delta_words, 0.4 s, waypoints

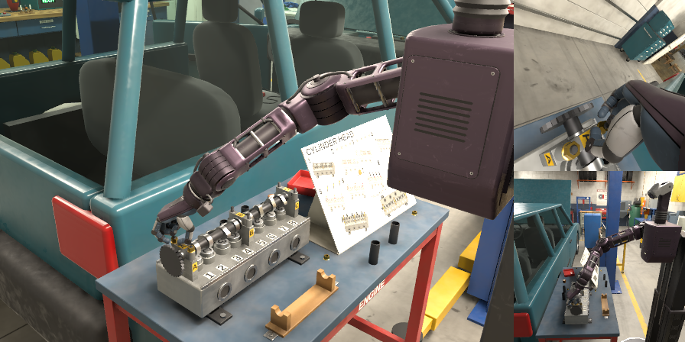R -166 589 911, 0 100 0, -98 0 17, 7, tips 14 25 91, 15 53 92, 5 36 63, -8 34 55, -18 33 50. Base. Camera 1559, 1 41 91, 100 -2 0

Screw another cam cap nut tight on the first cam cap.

R down 1 away 22 tipaway 0 close 1t502502499i500501499m500500500l500500500 B500501500
